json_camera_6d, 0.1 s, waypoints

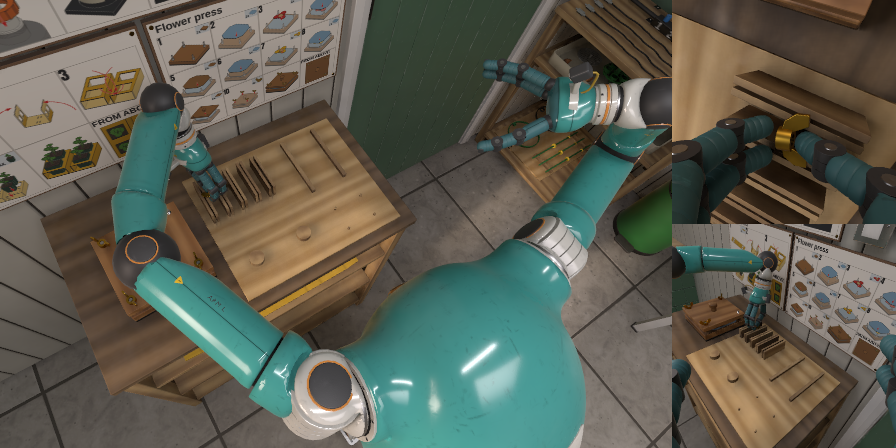R 252 -193 683, -95 -7 31, 17 -94 30, 126, tips 0 -75 146, 12 74 147, -12 74 147. L -279 -77 935, 14 60 79, -75 -45 48, 15, tips 0 16 145, 12 -15 146, -12 -15 147. Base. Camera 892, 10 -43 -89
{"right": {"position": [0.252, -0.193, 0.683], "rotation": [-0.266, -0.339, -0.902, 0.168, -0.938, 0.303], "gripper": 0.126, "thumb": [0.000, -0.075, 0.146], "index": [0.012, 0.074, 0.147], "middle": [-0.012, 0.074, 0.147]}, "left": {"position": [-0.279, -0.077, 0.935], "rotation": [-0.645, 0.660, -0.385, -0.751, -0.453, 0.480], "gripper": 0.015, "thumb": [0.000, 0.016, 0.145], "index": [0.012, -0.015, 0.146], "middle": [-0.012, -0.015, 0.147]}, "base": [0.000, 0.000, 0.000]}

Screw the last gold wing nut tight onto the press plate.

{"right": {"position": [0.251, -0.193, 0.683], "rotation": [-0.266, -0.339, -0.902, 0.168, -0.938, 0.303], "gripper": 0.126, "thumb": [0.000, -0.075, 0.146], "index": [0.012, 0.074, 0.147], "middle": [-0.012, 0.074, 0.147]}, "left": {"position": [-0.280, -0.077, 0.934], "rotation": [-0.651, 0.654, -0.386, -0.746, -0.457, 0.484], "gripper": 0.013, "thumb": [0.000, 0.015, 0.145], "index": [0.012, -0.015, 0.146], "middle": [-0.012, -0.013, 0.147]}, "base": [0.000, -0.001, -0.001]}
